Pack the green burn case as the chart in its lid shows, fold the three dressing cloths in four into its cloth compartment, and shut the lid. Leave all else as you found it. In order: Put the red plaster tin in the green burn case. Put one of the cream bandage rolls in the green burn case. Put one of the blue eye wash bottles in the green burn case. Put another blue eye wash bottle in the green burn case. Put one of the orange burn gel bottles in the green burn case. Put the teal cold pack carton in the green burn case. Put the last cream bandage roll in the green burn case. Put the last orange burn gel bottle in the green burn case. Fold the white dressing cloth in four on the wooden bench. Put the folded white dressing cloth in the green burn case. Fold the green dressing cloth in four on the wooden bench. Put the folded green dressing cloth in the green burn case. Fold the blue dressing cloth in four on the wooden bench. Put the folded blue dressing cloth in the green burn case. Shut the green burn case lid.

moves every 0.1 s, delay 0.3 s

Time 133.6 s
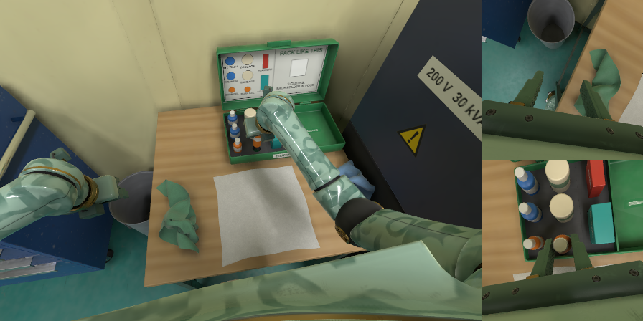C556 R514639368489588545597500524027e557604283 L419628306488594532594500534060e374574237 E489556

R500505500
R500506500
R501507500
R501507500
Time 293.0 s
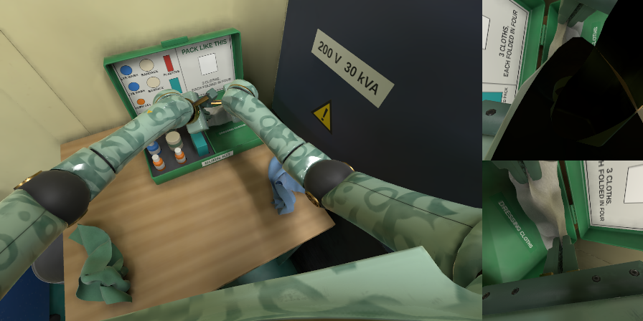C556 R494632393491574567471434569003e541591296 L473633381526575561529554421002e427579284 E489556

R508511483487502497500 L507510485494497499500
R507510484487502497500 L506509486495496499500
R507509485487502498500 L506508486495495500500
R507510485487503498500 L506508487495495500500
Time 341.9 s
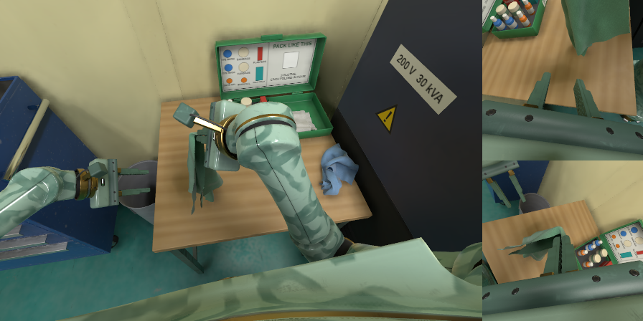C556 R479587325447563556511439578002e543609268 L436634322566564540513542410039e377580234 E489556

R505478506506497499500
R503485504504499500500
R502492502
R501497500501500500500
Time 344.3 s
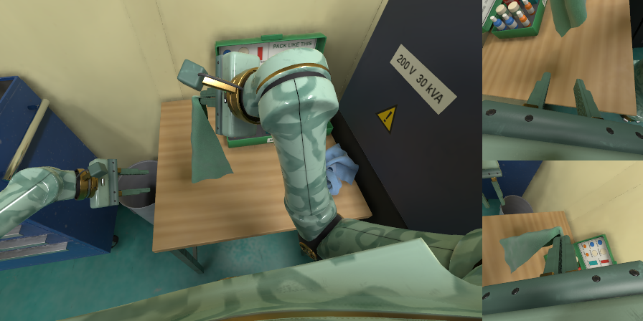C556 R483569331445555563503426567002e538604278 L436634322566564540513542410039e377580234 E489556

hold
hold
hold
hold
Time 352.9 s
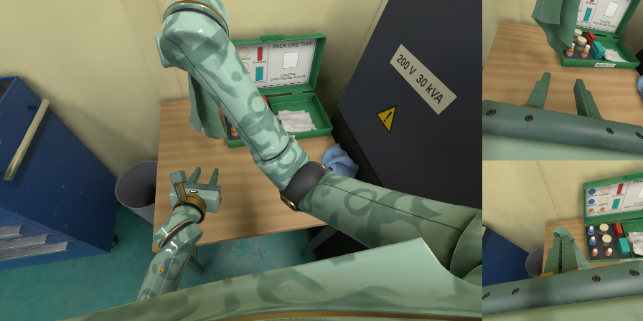C556 R473566362477557579596500528002e528588295 L477628329511540591599497489039e448613211 E489556

L492476509507488501500e495500520
L494481507506491500500e497499514
L497489504504495500500e498499508
hold
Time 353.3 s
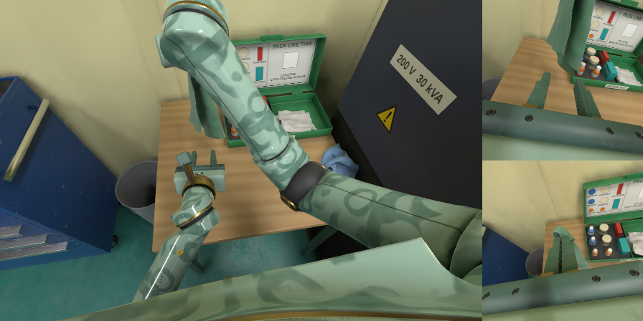C556 R473566362477557579596500528002e528588295 L474618336491535593600500510039e445614223 E489556

L500499499
hold
hold
hold
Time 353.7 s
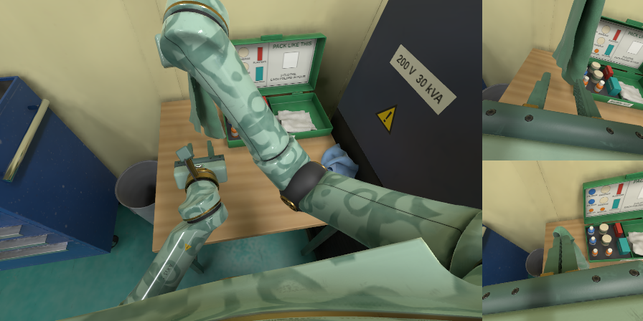C556 R473566362477557579596500528002e528588295 L473613338483529594598500518039e444614227 E489556

L500500502
L500501504500500500497
L500501506
L499502508
L499503511
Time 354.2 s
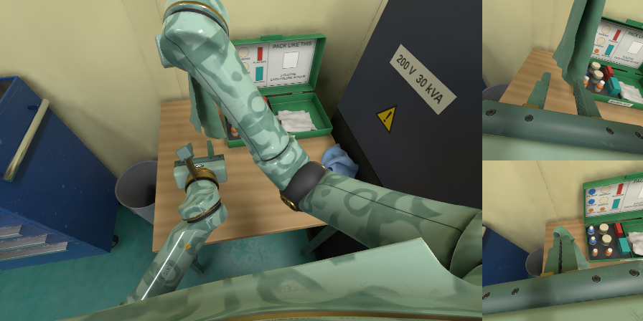C556 R473566362477557579596500528002e528588295 L473613339483529594598500518039e444614227 E489556

L499504513500500500496
L499504514
L499504514
L499503514
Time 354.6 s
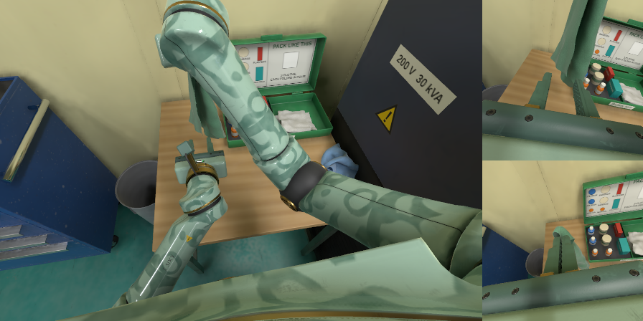C556 R473566362477557579596500528002e528588295 L472615343483529594598500518031e444613230 E489556

L499504513
L499504512
L499503510
L499501507
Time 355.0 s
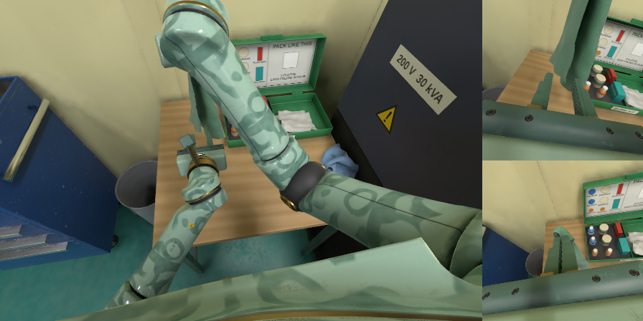C556 R473566362477557579596500528002e528588295 L472616349483529594598500518032e445613235 E489556

L499501504
hold
L500500500
hold
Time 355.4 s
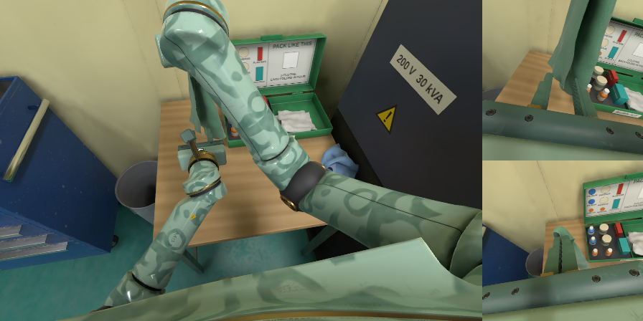C556 R473566362477557579596500528002e528588295 L472618353483529594598500518032e445612239 E489556

hold
L500500500500500500497
hold
L500499499500500500497
hold
L500500499500500500497
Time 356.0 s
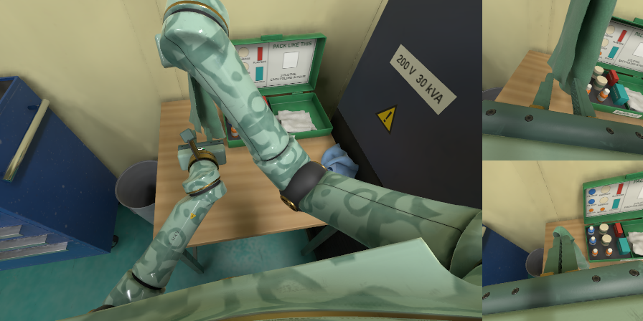C556 R473566362477557579596500528002e528588295 L471618353483529594598500518029e445612239 E489556

L500500500
L500500500500500500497
hold
L501499500500500500497
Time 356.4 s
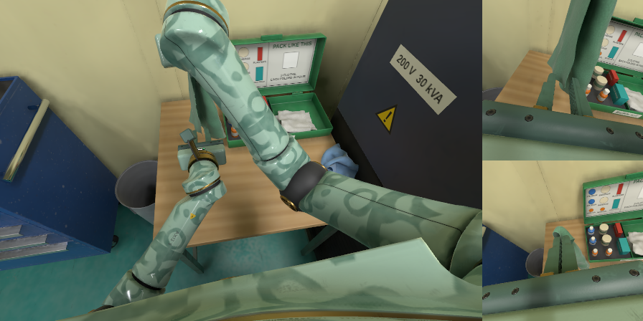C556 R473566362477557579596500528002e528588295 L471618353483529594598500518023e445612239 E489556

hold
L500500500500500500497
hold
L500500499500500500497
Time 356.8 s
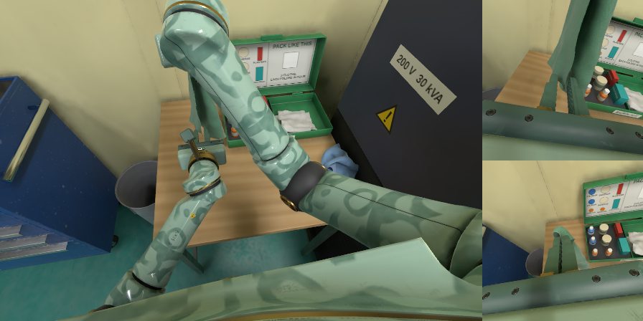C556 R473566362477557579596500528002e528588295 L472618353483529594598500518017e445612239 E489556

L500499499
L500499499500500500497
hold
L500500500500500500497
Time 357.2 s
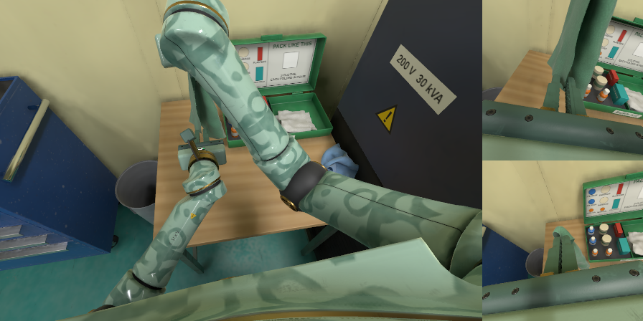C556 R473566362477557579596500528002e528588295 L472618353483530594598500518011e445612239 E489556

hold
hold
hold
hold
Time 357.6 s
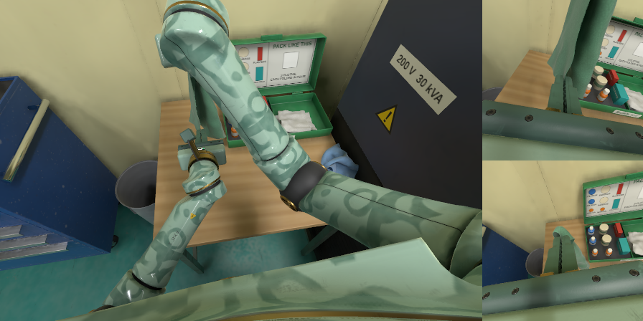C556 R473566362477557579596500528002e528588295 L471618353483530594598500518002e445612239 E489556

L500499499500500500507
hold
hold
L500500500
hold
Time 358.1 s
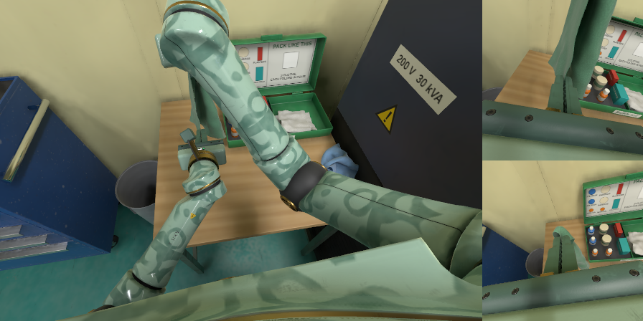C556 R473566362477557579596500528002e528588295 L472618353483530594598500518002e445612239 E489556

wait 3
R501500499500499499500 L499499499500501501500
R503501498500498498500 L498498498499503503500
R506502497501496496500 L497496496498505504500
R508503496501494494500 L495494495497506506500e482500501
R510505495501493492500 L493493495496507508500
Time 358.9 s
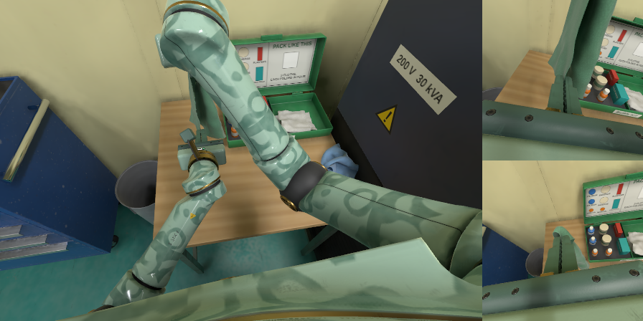C556 R473566362477557579596500528002e528588295 L471618353483530594598501518002e445612239 E489556

R512505495501492491500 L492493494495508509500
R513506494501491491500 L492493493495509510500
R514506494500491491500 L492493493495509510500
R513506494500492491500 L491493493494509510500
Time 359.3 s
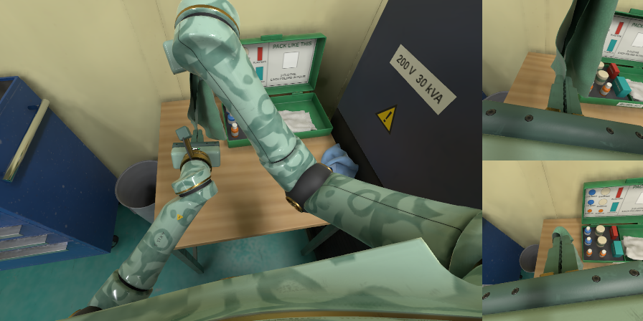C556 R476568361476558577593492535002e531590295 L469616351488532594599510509002e438612239 E489556

R513505495501492491500 L491493494494509510500
R512506494501491491500 L491493493495509510500
R513506494501491491500 L491493493495509509500
R513506494501491491500 L491492493495509509500
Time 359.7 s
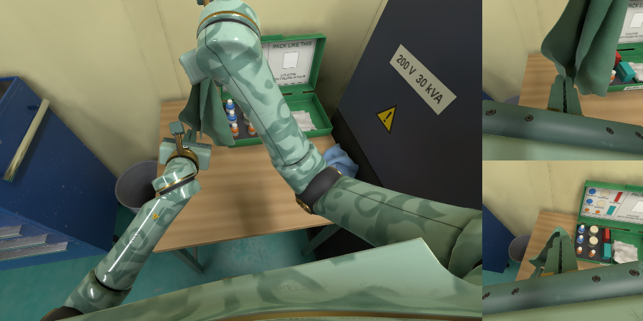C556 R483571358474561575585478548002e538593295 L465613348496539592596526493002e426610240 E489556

R513506494501491491500e515503502 L491492493495509510500
R513506494500491491500e514502502 L491493493494509510500
R513506495500492491500 L492493493494508510500
R513506494501492491500 L492493493495509510500
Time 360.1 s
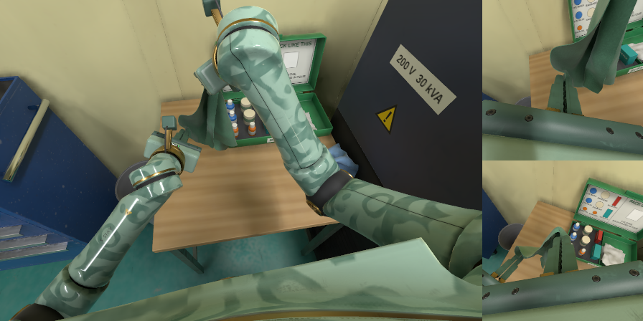C556 R487573356472563572576468557002e542594295 L462610345502545589591536480002e420609241 E489556

R513507493501491491500 L494493493495509509500
R513507493501491491500 L496492494495509509500e484489511
R513507494501491490500 L498491495494509510500
R512508494501491490500 L499491495494509510500
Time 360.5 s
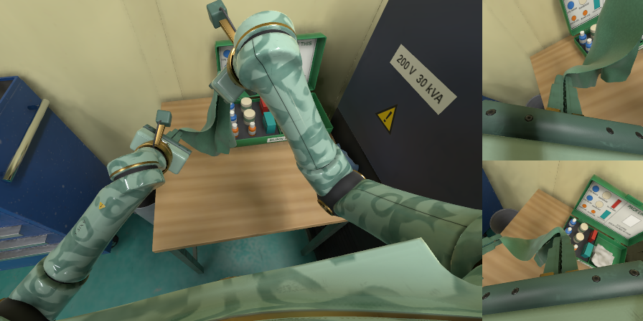C556 R493576353472566570564459565002e548595295 L458607342506552585581547466002e412605244 E489556

R511509493500492491500 L501491495495509510500
R512509492500492491500 L502491494495509510500
R512509492501491491500 L501491494494508509500
R512509492501491491500 L501490495494508509500
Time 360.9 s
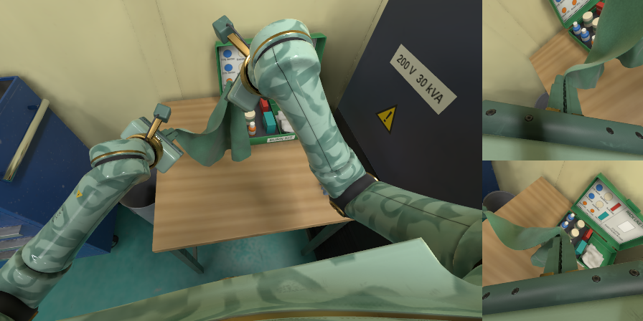C556 R498579351472569567548450572002e555596294 L457604340509559580569554452002e407601248 E489556

R512509493501491491500 L502490495495509510500
R512508493501491491500 L502491495495509510500
R512509493500491491500 L501491495495509510500
R512509492500492491500 L501491495494509509500
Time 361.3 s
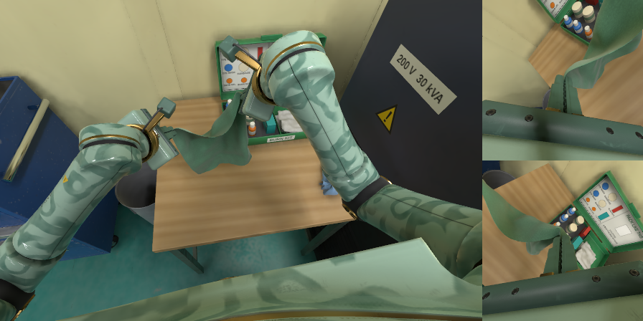C556 R503583347472572564532444576002e561597293 L458600338510566574554559440002e405598254 E489556

R512509493501492491500 L501491495494509509500
R512509492501491491500 L501490495495509510500
R513508493501491491500 L501490495495509510500
R512507493500492492500 L501491495495508509500
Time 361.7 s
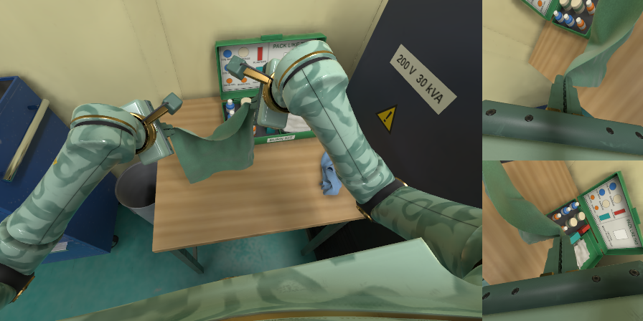C556 R508586344474575561514440579002e568597292 L458597336510573568537561429002e405594260 E489556

R509507494500494493500 L500493496496506507500
R506505496500496495500 L500495497497504505500
R504503497500497496500 L500497498498503503500
L500498499499502502500
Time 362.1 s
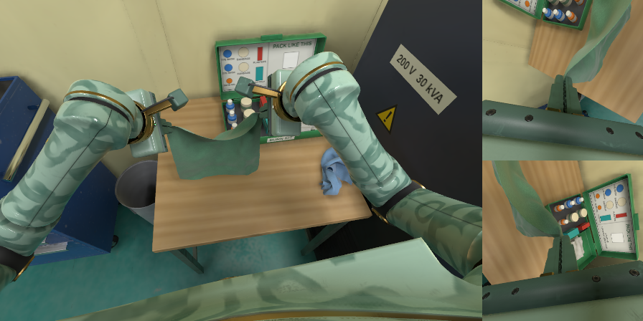C556 R513590342476577559497438579002e575597291 L459593334507579561519559422002e405589266 E489556

hold
R500500500
hold
hold
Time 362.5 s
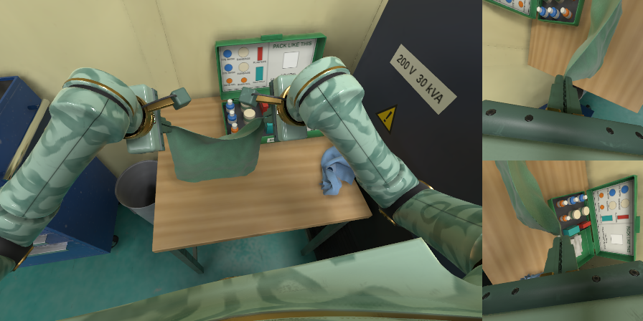C556 R515591340478578558489439578002e577597290 L459591333506581558512558419002e405587268 E489556

hold
hold
hold
hold
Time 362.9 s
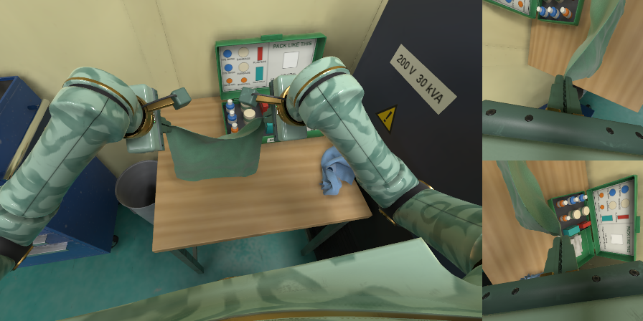C556 R515591340478578558490439578002e577597290 L459591333506581558512558419002e405587268 E489556

hold
hold
hold
hold
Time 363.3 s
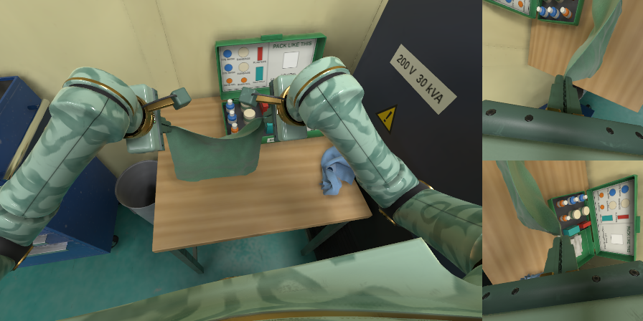C556 R515591340478578558490439578002e577597290 L459591333506581558512558419002e405587268 E489556

hold
hold
hold
hold
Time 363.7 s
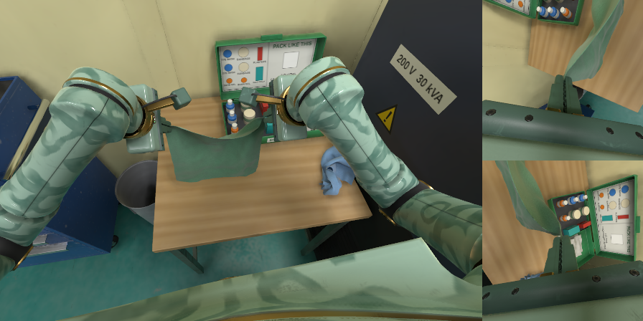C556 R515591340478578558490439578002e577597290 L459591333506581558512558419002e405587268 E489556

hold
hold
R501500500 L500500500499500500500
R501501501499500499500 L499501500498499501500
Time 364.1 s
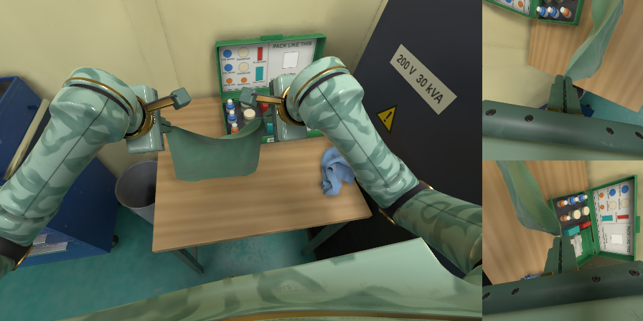C556 R515591340478578558490439578002e577597290 L459591333506581558512558419002e405587268 E489556

R502502502497501498500 L497502501496499501500
R503503503495501497500 L496503502494499501500
R503505504494501496500 L495505502493498502500
R504505504493502496500e502488513 L495506502492498502500
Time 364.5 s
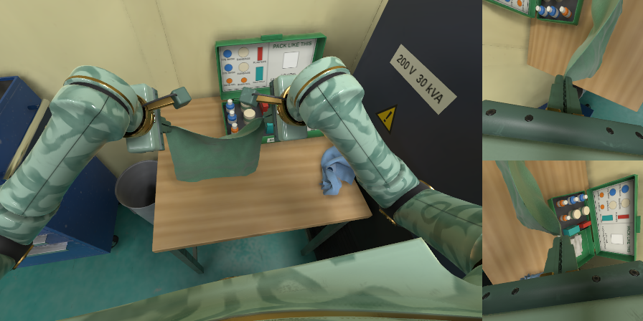C556 R515592341478579558489439579002e578596291 L458592333505582557512556418002e405587269 E489556

R504505503493502496500e506486514 L495505502493498502500
R504503503494502497500e507485513 L496503502494499502500
R503502502496501497500e507488510 L498502501495499501500
R502501501e507490508 L498501501
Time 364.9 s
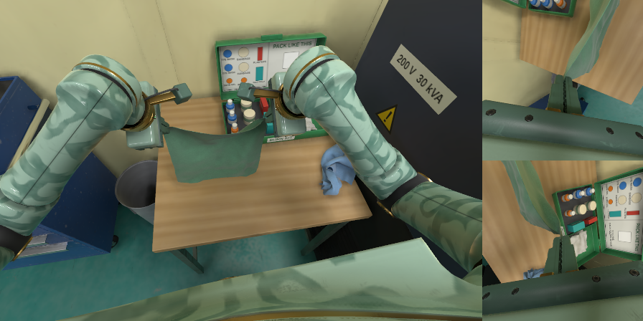C556 R517594342484585550488448584002e578592296 L456594334501588548513547413002e405583272 E489556

R501501500499500499500
R500500500499500500500 L500500500499500500500
hold
hold
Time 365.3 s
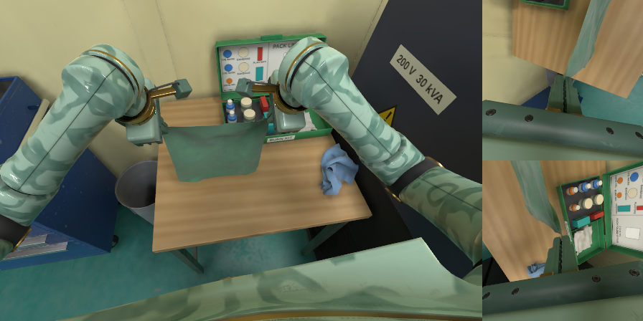C556 R518595343488588546488452587002e580588299 L455595335500590543513543410002e405582274 E489556

L500499499
hold
hold
hold
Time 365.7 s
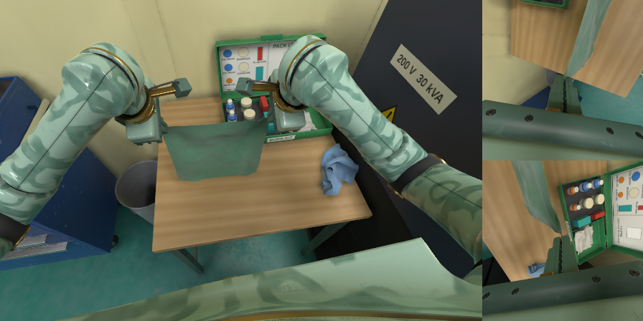C556 R518595343488588546488453587002e580588299 L455595335500591542513542410002e405581274 E489556

hold
R499501501 L499501502
R498502504499501500500e501495504 L498502505
R497503508498502500500e502491507 L497504509499501500500
R496504512498502500500e497493507 L496506513498502500500
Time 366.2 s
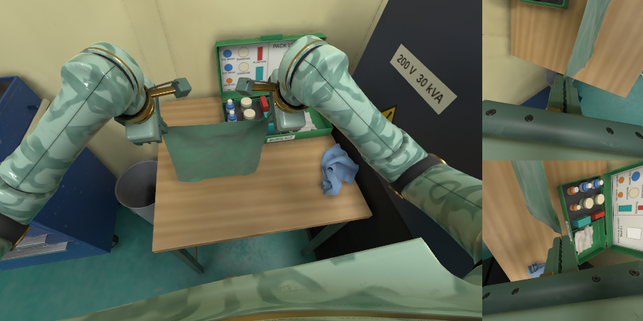C556 R518595343488588546488453587002e580588299 L455595335500591542513542410002e405581274 E489556

R494507515497503500500 L494508516498503500500
R492507517497503500500 L493509518498503500500
R492507517497503500500 L493508519498502500500
R493508515497503500500 L493508519498502500500
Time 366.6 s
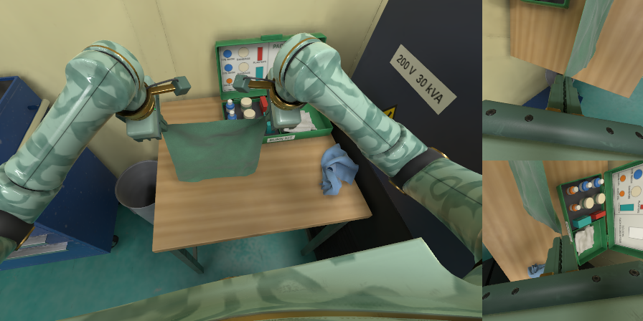C556 R516597347489589544490455589002e580586301 L454597338500591541512540409002e406582274 E489556

R494509512498503500500 L494508519498503500500
R495509508499502500500 L494509518498503499500e509500504
R497510503499501500500 L495509514
R499510498 L496510508499501500500
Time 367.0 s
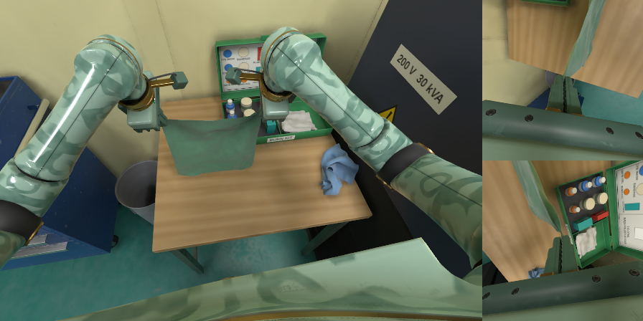C556 R513601354491591540494460591002e573585304 L451601347502593536508536407002e409581276 E489556

R500509494 L498510503
R501508491 L499511498
R501507488 L500510493
R501506486 L501508489
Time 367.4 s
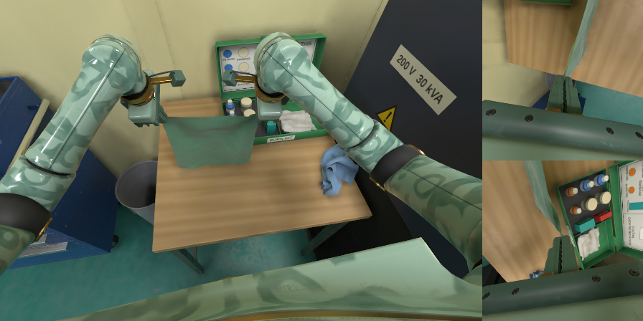C556 R512605356492592538495461592002e572587303 L449605352503594534506534406002e412582277 E489556

R501505485 L501507487
R501504485e502507493 L500506485
R500504485 L500505484
R500505485 L501505484
